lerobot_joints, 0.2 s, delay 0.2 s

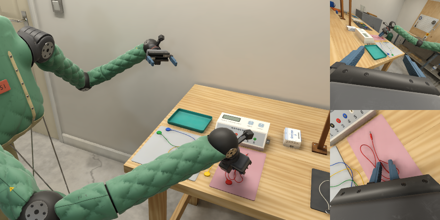R joints 67 16 -60 70 -108 69 -20, 996 69 28, 25 51 -82, 90 -44 0, 20. L joints -16 45 40 120 -60 63 -42, 567 536 178, 63 -77 -8, -76 -63 14, 110. Torso joints 561. Camera 1003 -711 693, -28 81 -51, 94 33 0
{"right_j1.pos": 66.9, "right_j2.pos": 16.3, "right_j3.pos": -60.0, "right_j4.pos": 70.0, "right_j5.pos": -107.7, "right_j6.pos": 69.1, "right_j7.pos": -20.3, "right_grip.pos": 18, "left_j1.pos": -15.6, "left_j2.pos": 45.1, "left_j3.pos": 40.1, "left_j4.pos": 120.0, "left_j5.pos": -60.2, "left_j6.pos": 63.1, "left_j7.pos": -41.7, "left_grip.pos": 100, "t1.pos": 561.3}

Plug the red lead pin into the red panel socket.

{"right_j1.pos": 67.5, "right_j2.pos": 16.3, "right_j3.pos": -59.5, "right_j4.pos": 70.6, "right_j5.pos": -107.0, "right_j6.pos": 69.3, "right_j7.pos": -20.1, "right_grip.pos": 18, "left_j1.pos": -15.6, "left_j2.pos": 45.1, "left_j3.pos": 40.1, "left_j4.pos": 120.0, "left_j5.pos": -60.2, "left_j6.pos": 63.1, "left_j7.pos": -41.7, "left_grip.pos": 100, "t1.pos": 561.3}
